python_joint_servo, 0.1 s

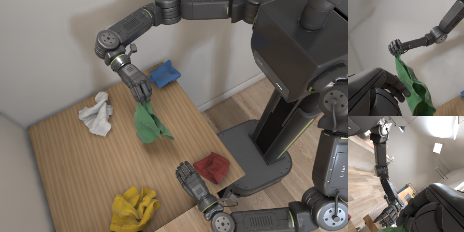R joints 85 36 -74 71 144 -80 -81, 534 -75 1176, -6 48 -87, -37 80 47, 0, tips 9 47 98, 18 38 103, 1 50 107, -11 40 102, -23 43 92. L joints 25 45 -32 86 140 -61 -82, 495 145 1003, 5 -80 -60, -23 58 -79, 36, tips 13 -16 104, 17 -64 105, 3 -64 105, -11 -64 102, -23 -67 92. Torso joints 792. Base. Camera 567 368 1802, -11 -48 -87, -92 38 -9
right.servo_j([1.480, 0.629, -1.285, 1.241, 2.511, -1.400, -1.413])
right.gripper.move(0.000)
right.move_thumb(0.009, 0.047, 0.098)
right.move_index(0.018, 0.038, 0.103)
right.move_middle(0.001, 0.050, 0.107)
right.move_ring(-0.011, 0.040, 0.102)
right.move_little(-0.023, 0.043, 0.092)
left.servo_j([0.445, 0.778, -0.554, 1.494, 2.445, -1.070, -1.434])
left.gripper.move(0.036)
left.move_thumb(0.013, -0.016, 0.104)
left.move_index(0.017, -0.064, 0.105)
left.move_middle(0.003, -0.064, 0.105)
left.move_ring(-0.011, -0.064, 0.102)
left.move_little(-0.023, -0.067, 0.092)
torso.move(0.792)
base.move(0.000, 0.000, 0.000)

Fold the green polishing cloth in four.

right.servo_j([1.480, 0.629, -1.285, 1.240, 2.511, -1.400, -1.414])
right.move_thumb(0.017, 0.067, 0.085)
right.move_index(0.016, 0.027, 0.096)
right.move_middle(0.004, 0.037, 0.100)
right.move_ring(-0.011, 0.041, 0.102)
left.servo_j([0.349, 0.772, -0.530, 1.600, 2.476, -0.871, -1.339])
left.gripper.move(0.031)
left.move_thumb(0.013, -0.018, 0.105)
left.move_index(0.017, -0.062, 0.105)
left.move_middle(0.003, -0.063, 0.105)
left.move_ring(-0.011, -0.063, 0.102)
left.move_little(-0.023, -0.065, 0.092)
